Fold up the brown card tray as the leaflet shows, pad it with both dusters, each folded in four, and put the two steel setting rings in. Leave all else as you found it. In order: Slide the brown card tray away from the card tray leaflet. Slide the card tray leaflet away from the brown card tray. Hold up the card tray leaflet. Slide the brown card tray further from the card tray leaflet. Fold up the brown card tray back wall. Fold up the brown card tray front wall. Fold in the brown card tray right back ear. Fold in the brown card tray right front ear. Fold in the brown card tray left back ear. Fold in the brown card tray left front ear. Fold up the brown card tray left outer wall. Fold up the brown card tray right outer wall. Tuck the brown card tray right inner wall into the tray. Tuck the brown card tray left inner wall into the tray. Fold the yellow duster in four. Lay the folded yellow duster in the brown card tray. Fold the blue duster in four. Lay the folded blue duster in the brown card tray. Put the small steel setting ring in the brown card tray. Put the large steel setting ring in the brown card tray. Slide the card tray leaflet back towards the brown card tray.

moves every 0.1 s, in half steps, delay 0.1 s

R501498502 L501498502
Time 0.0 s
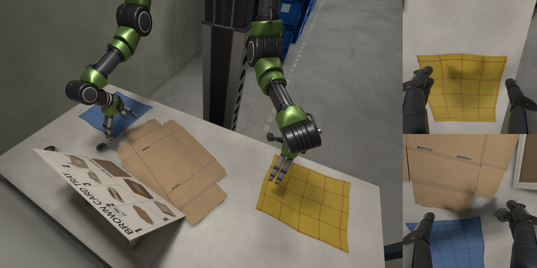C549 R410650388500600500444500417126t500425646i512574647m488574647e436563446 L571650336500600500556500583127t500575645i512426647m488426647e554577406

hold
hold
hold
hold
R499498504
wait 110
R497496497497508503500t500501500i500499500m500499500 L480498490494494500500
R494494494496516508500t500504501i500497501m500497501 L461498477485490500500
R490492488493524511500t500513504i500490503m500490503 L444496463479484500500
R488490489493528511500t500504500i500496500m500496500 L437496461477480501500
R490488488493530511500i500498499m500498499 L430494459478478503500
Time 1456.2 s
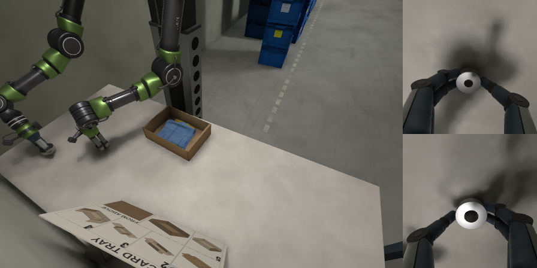C549 R323666372500600500417500556047t500469645i512532646m488533646e358585449 L382666376500600500417500556036t500526645i512474646m488472646e466602418

R514464517 L512466511t500483495i500512497m500516496
R515466520 L515468514t500482494i500513497
R519468527 L519470519
R525468532 L522468522m500517495
R532468540 L527468525
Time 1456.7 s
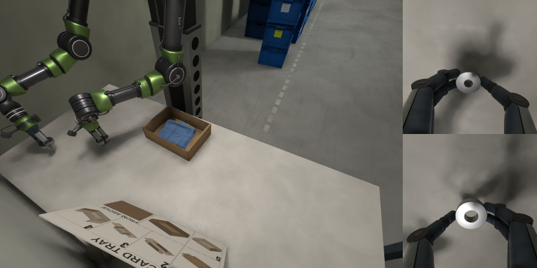C549 R325659376500600500417500556047t500469645i512532646m488533646e363591456 L384659379500600500417500556036t500525644i512474646m488472646e469603421

R535470545 L530470528
R540470554 L536470533
R546472559 L539472536
R550472566 L542472539
R555472573 L545474542
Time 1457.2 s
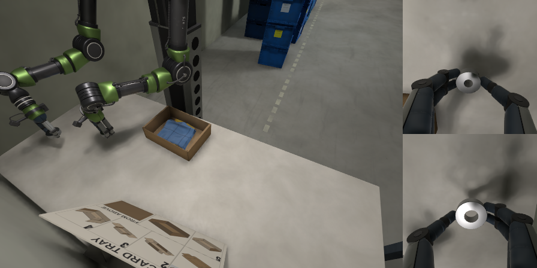C549 R332653386500600500417500556047t500469645i512532646m488533646e370597465 L390653385500600500417500556036t500525644i512474646m488472646e475604426

R558472578 L549474548
R564474584 L551474549
R568474590 L554474552
R571476593 L557476555
R573476599 L560476558
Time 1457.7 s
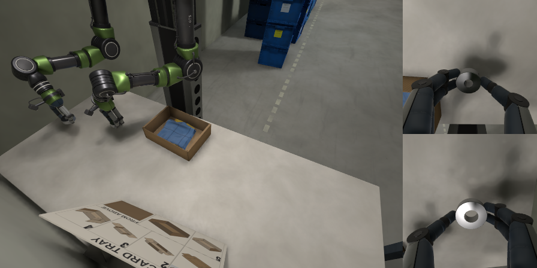C549 R346647405500600500417500556047t500469645i512532646m488533646e385604485 L402647396500600500417500556036t500525644i512474646m488472646e488604435

R572478595 L558478557
R551484570 L542484539
R528490535 L521492521
hold
hold
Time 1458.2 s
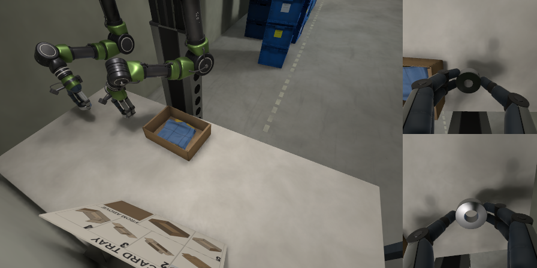C549 R357644420499600500417500556047t500469645i512532646m488533646e395604497 L411644405500600500417500556036t500525644i512474646m488472646e497603441

hold
hold
hold
R503498503 L504496505
hold
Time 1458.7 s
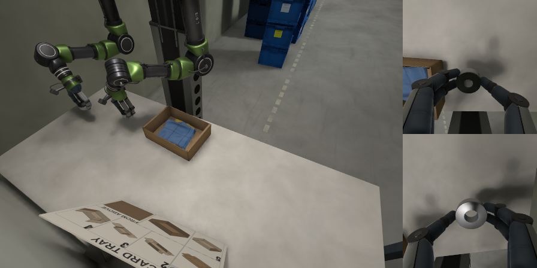C549 R357644420500600500417500556047t500469645i512532646m488533646e394604497 L410644405500600500417500557036t500525644i512474646m488472646e497603440

R501500502
hold
hold
hold
hold
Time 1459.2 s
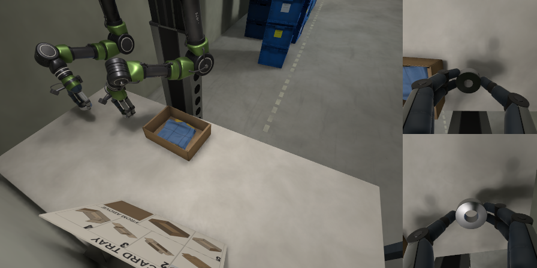C549 R357644420500600500417500556047t500469645i512532646m488533646e395604497 L411644405500600500418500557036t500525644i512474646m488472646e497603440

B498506500
B494517500
B489530500
B485540500
B481549501
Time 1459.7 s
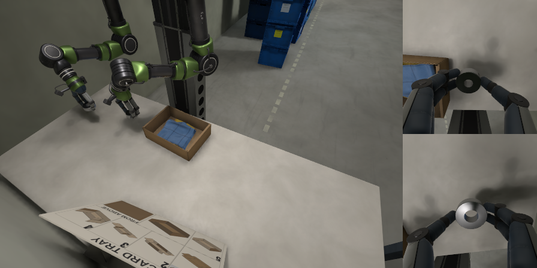C549 R365645418501600500417500556047t500469645i512532646m488533646e401604495 L418644403500600500418500557036t500525644i512474646m488472646e504603439

B479556501
B478561501
B477562500
B477560500
B479556500
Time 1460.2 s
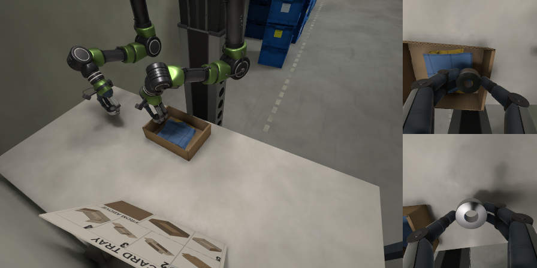C549 R401644409500600500417500556047t500469645i512532646m488533646e438604486 L454644394500600500417500556036t500525644i512474646m488472646e541603430

B482550501
B484542501
B488532500
B493520500
hold
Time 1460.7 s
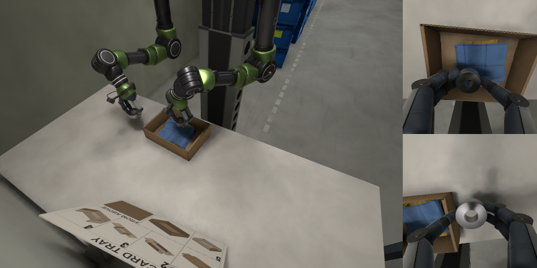C549 R423644403499600500417499556047t500469645i512532646m488533646e459604481 L476644388499600500417499556036t500525644i512474646m488472646e561603424

hold
L495502504 B500500500
L499518504
L506534505
L506546506
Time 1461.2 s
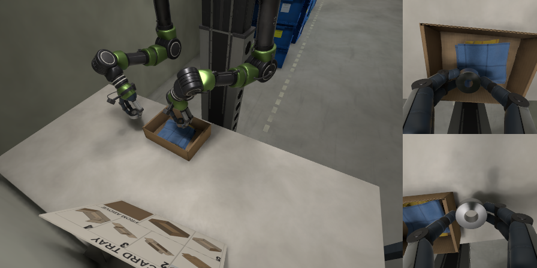C549 R422644403500600500417500556047t500469645i512532646m488533646e459604481 L475647389500600500417500556036t500525644i512474646m488472646e562603425

L502548506
L498546507
L495542506
L497536505
L501532504
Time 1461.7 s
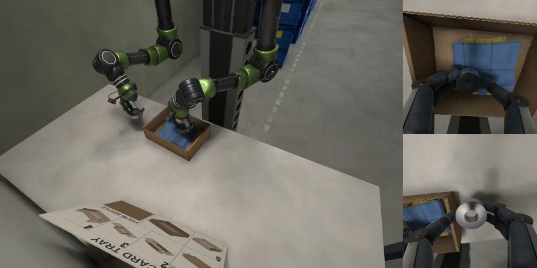C549 R422644403500600500417500556047t500469645i512532646m488533646e459604480 L475657390500600500417500556036t500525644i512474646m488472646e563603425

L503526503500500500500
L503524503
L501520502
L501520502
L500518500
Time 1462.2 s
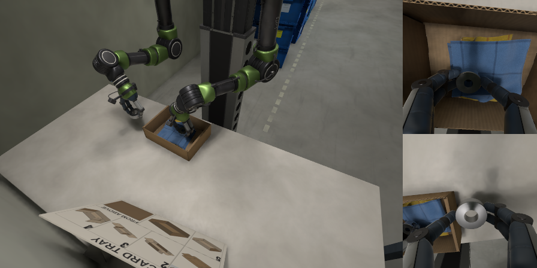C549 R422644403500600500417500556047t500469645i512532646m488533646e459604481 L475663390500600500417500556036t500525644i512474646m488472646e563603425

L503516501
L503514501
L503512501
L503508501
L501506502
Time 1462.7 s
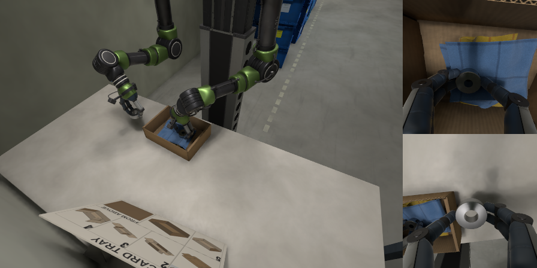C549 R422644403500600500417500556047t500469645i512532646m488533646e459604481 L475666390500600500417500556036t500525644i512474646m488472646e563603425

hold
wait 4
L502498499
hold
hold
L500498500
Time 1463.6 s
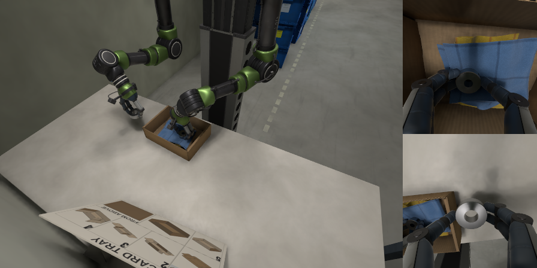C549 R422644403500600500417500556047t500469645i512532646m488533646e459604481 L475667390500600500417500556036t500525644i512474646m488472646e563603425

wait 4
Lt500490497i500508498m500511497
Lt500498500i500501500m500502500
R503496501 Lt500501500i500499500m500499500
Lt500502500i500497500m500497500
R504496501 L503496501t500500499i500499500m500499500
R505498503 Lt500501500i500498500m500499500
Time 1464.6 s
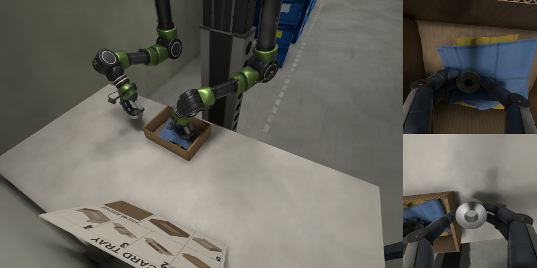C549 R422644403500600500417500556047t500469645i512532646m488533646e459604481 L475667390500600500417500556041t500528645i512472646m488469647e563603424

R507498502 L503496501t500506500i500495500m500497500
L503494501t500508501
R506496500 L501486502t500505501
R506496500 L501468502i500498500
R509496501 L501452502
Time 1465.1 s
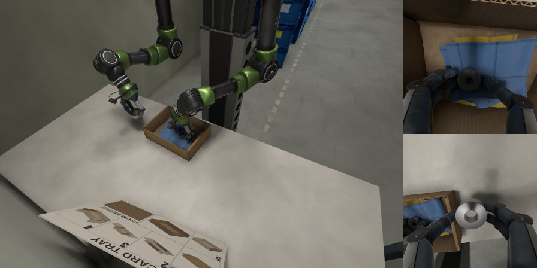C549 R423644403500600500417500556047t500469645i512532646m488533646e460604481 L475665390500600500417500556051t500535645i512467646m488467647e563603425

R511498501 L503444501
R511498501 L503444501
R511498501 L503448501
R511496501 L502452499
R513496500 L502456499
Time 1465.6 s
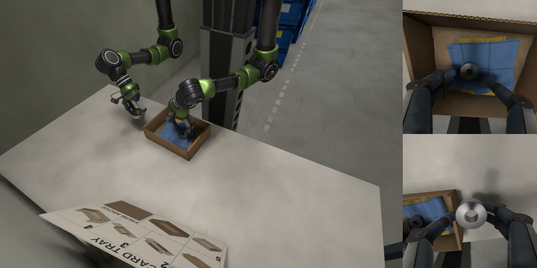C549 R425644403500600500417500556047t500469645i512532646m488533646e460604482 L475654390500600500417500556051t500535646i512467646m488467647e563603425

R515498500 L504460499
R519498500 L509464495496500501500
R525498498 L513468489495500504500
R532498494 L521470481493500504500
R539500490 L527472473495500504500
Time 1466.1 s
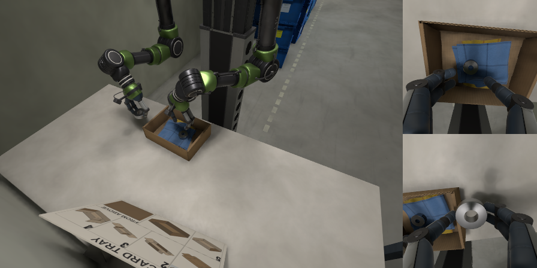C549 R429644403500600500417500556047t500469645i512532646m488533646e461604484 L476646388499600498417500556051t500535646i512467646m488467647e564603426

R548500487 L534472462493500504500
R555500483 L540474454493500504500
R563500480 L548476447493500504500
R569502478 L553480441493500504500
R573502479 L559482435492500502500
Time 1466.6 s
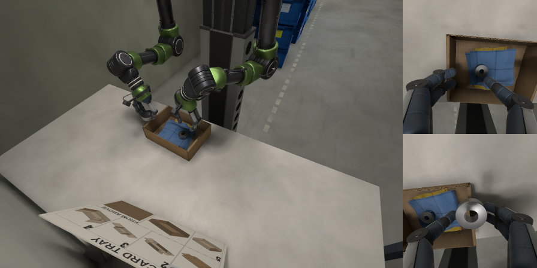C549 R440645399499600500417499556047t500469645i512532646m488533646e461604486 L485640379495600494417500556051t500535646i512467646m488467647e563602430

R575502478 L562484430492500502500
R578502475 L564486425492500502500
R569502478 L559490433
R546500486 L539494456496500501500
hold
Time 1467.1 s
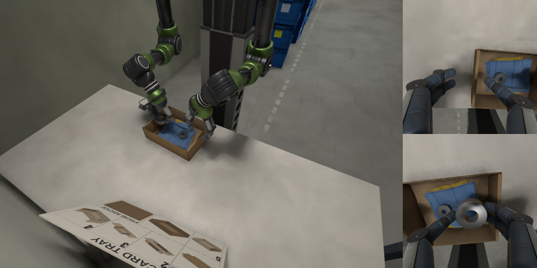C549 R456646394499600501417499556047t500469645i512532646m488533646e459604487 L498637363492599489417500556051t500535646i512467646m488467647e558603432

Rm500483496
L501500502
hold
hold
hold
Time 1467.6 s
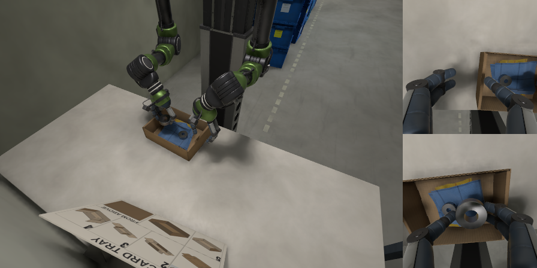C549 R457646394500600500417500556047t500469645i512532646m488533646e459604487 L499637362493599489417500556051t500535646i512467646m488467647e557603432

R500498500
hold
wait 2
R501514502
R501530504
R503542503
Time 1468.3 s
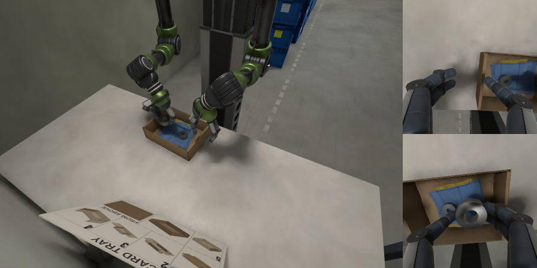C549 R457647393500600500417500556047t500469645i512532646m488533646e459604487 L499637362493599489417500556051t500535646i512467646m488467647e557603432

R503544503
R503540501
R503538501
R503532501
R503530503
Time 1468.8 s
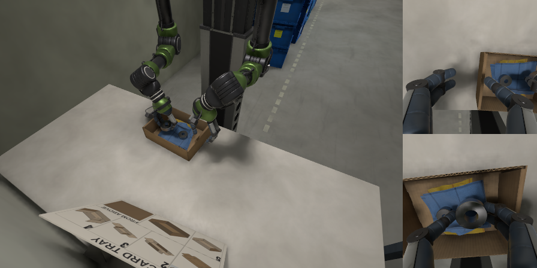C549 R457656394500600500417500556047t500469645i512532646m488533646e459604488 L499637362493599489417500556051t500535646i512467646m488467647e557603432

R503524503
R501522502
R501518502
R501518502
R501516502
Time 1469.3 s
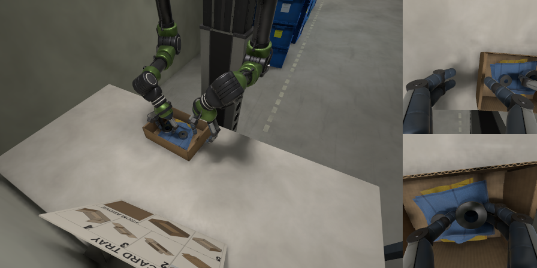C549 R458663394500600500417500556047t500469645i512532646m488533646e459604488 L499637362493599489417500556051t500535646i512467646m488467647e557603432

R501516502
R501512502
R501510502
R501506502
R501506502
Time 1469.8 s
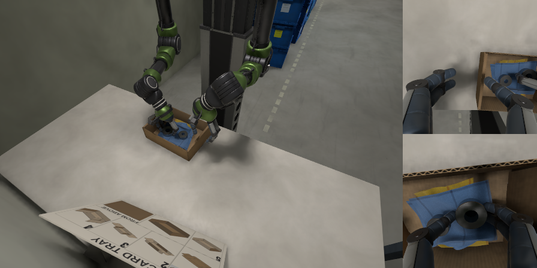C549 R458666394500600500417500556047t500469645i512532646m488533646e459604488 L499637362493599489417500556051t500535646i512467646m488467647e557603432

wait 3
Rt500519495m500484497
Rt500514497i500489498m500488498
Rt500502500i500498500m500497500
Rt500495501i500503500m500502500
Rt500494501i500504500m500503500
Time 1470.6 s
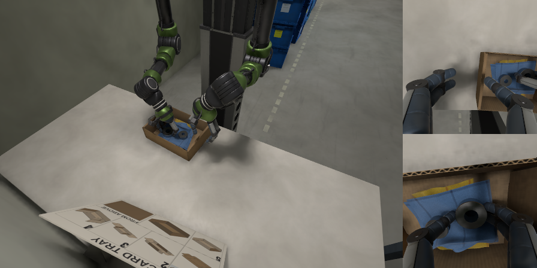C549 R458667394500600500417500556049t500467645i512533646m488534647e459604488 L499637362493599489417500556051t500535646i512467646m488467647e557603432

Rt500494500i500504500m500503500
Rt500497500i500502500
Rt500499500
Rt500499500i500502500m500502500
R501498502
R501496502
R501494502
R501490502
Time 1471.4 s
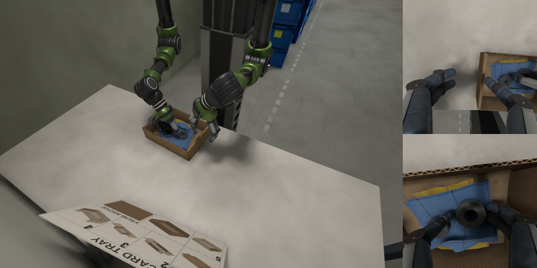C549 R458667394500600500417500556060t500461646i512538646m488538647e459604488 L499637362493599489417500556051t500535646i512467646m488467647e557603432

R501476502
R501458502
R500448500
R501446502
R503448501
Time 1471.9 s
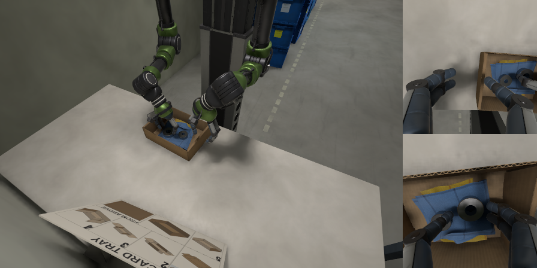C549 R457660394500600500417500556060t500461646i512538646m488538647e459604488 L499637362493599489417500556051t500535646i512467646m488467647e557603432

R503450501
R501452502
R500454500498502501500
R498458501495502504500
R496460501492500507500
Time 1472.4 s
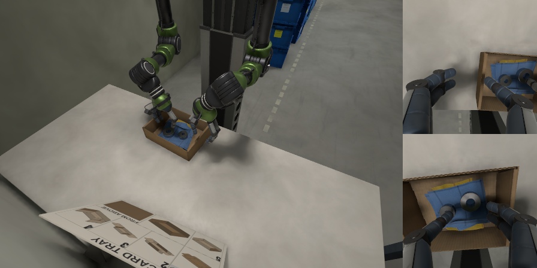C549 R458650394500600500417500556060t500461646i512538646m488538647e459604488 L499637362493599489417500556051t500535646i512467646m488467647e557603432

R490462503490500507500
R484464503488500508500
R478466503486500509500
R473468502487500511500
R469468501487500511500
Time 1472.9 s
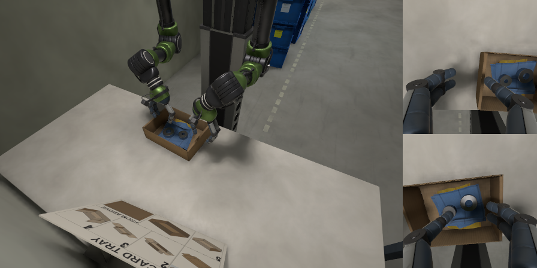C549 R454641393494599491417500556060t500461646i512538646m488538647e460603492 L499637362493599489417500556051t500535646i512467646m488467647e557603432

R465470503488500510500
R461474502488500508500
R461476502488500508500
R473484500492500507500
hold
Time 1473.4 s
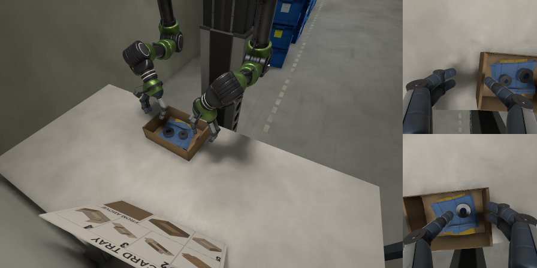C549 R447636393488598482417500556060t500461646i512538646m488538647e462603493 L499637362493599489417500556051t500535646i512467646m488467647e557603432

hold
hold
R501500502 B500499501
B502494508
B505483522
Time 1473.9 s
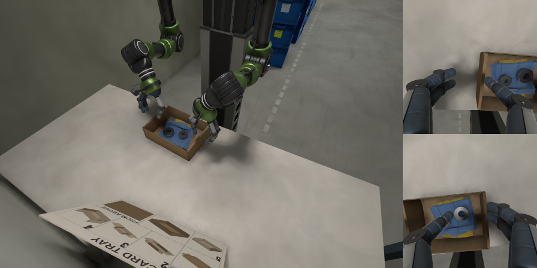C549 R445635393486597480417499556060t500461646i512538646m488538647e461603494 L499637362492599489417500556051t500535646i512467646m488467647e557603433

B510471539
B514460553
B517452563
B519447569
B520446572
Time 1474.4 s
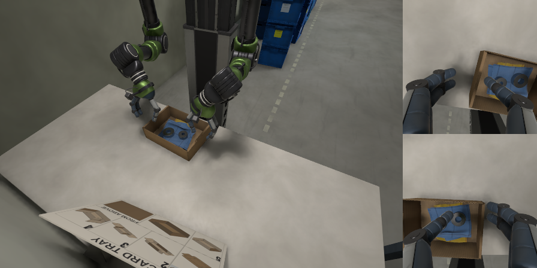C549 R438635386490597478408500538060t500461646i512538646m488538647e434603488 L497637366495599487408500538051t500535646i512467646m488467647e540603446

B519448570
B517453565
B514460555
B511469542
R505498503498500501500 B507480527
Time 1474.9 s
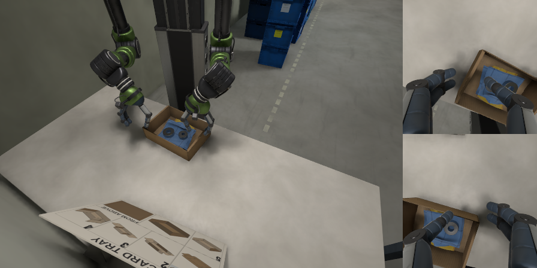C549 R432635376496597477402500518060t500461646i512538646m488538647e407603475 L493637369498599487402500517051t500535646i512467646m488467647e519603457

hold
hold
hold
hold
hold
